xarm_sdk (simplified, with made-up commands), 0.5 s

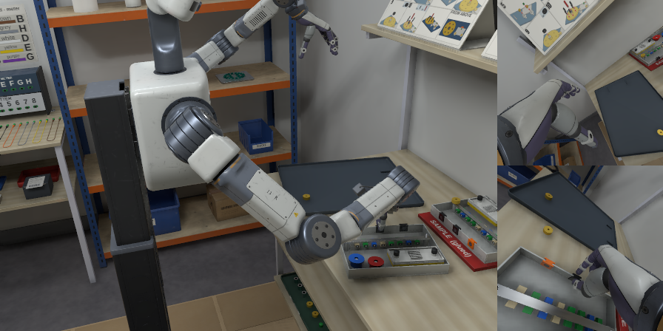R 591 -106 41, 0 2 -100, 27 96 2, 4, tips 15 33 124, 16 59 126, 7 45 63, -10 43 56, -22 42 51. L 552 297 464, 0 0 -100, -100 0 0, 96, tips 15 12 123, 21 -106 124, 4 -106 125, -13 -107 122, -28 -104 102. Base. Camera -9 -1138 814, 19 88 -44, 97 -23 -6
right.set_servo_cartesian([591.2, -106.3, 41.1, 178.8, -0.4, 164.3])
right.set_gripper_position(35)
right.move_thumb(14.9, 33.4, 124.1)
right.move_index(15.6, 59.3, 125.5)
right.move_middle(6.8, 45.4, 62.8)
right.move_ring(-10.1, 43.3, 55.7)
right.move_little(-21.9, 41.9, 51.1)
left.set_servo_cartesian([551.6, 296.8, 463.9, 179.9, 0.0, -90.0])
left.set_gripper_position(850)
left.move_thumb(15.1, 12.0, 123.1)
left.move_index(21.1, -105.7, 124.2)
left.move_middle(4.0, -106.2, 125.3)
left.move_ring(-12.5, -106.9, 121.5)
left.move_little(-28.1, -104.4, 102.2)
base.move(0.0, 0.0, 0.0)

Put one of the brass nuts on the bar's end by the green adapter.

right.set_servo_cartesian([558.4, -44.6, 96.2, 179.2, -0.4, 160.8])
right.set_gripper_position(198)
right.move_thumb(14.9, 21.4, 124.1)
right.move_index(14.6, 72.3, 125.5)
right.move_middle(6.6, 43.9, 73.0)
right.move_ring(-10.0, 40.6, 62.6)
right.move_little(-20.7, 38.3, 57.3)
left.set_servo_cartesian([551.4, 296.8, 464.1, 179.9, 0.0, -90.0])
base.move(0.1, 0.0, 0.0)
